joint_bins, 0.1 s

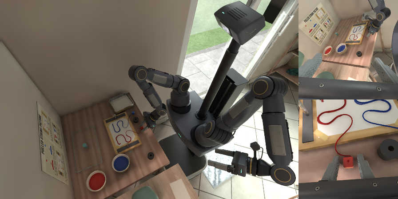R joints -5 60 8 141 33 -66 157, 382 -128 860, 64 -5 -76, -7 -100 0, 38. L joints 45 -23 -25 119 37 99 20, 214 316 1213, 56 -71 -44, -80 -32 -51, 110. Torso joints 576. Base. Camera 585 414 1891, -27 -58 -77, -91 41 2

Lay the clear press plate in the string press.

128 128 128 128 128 128 128 87 128 128 128 128 128 128 128 255 128 128 128 128
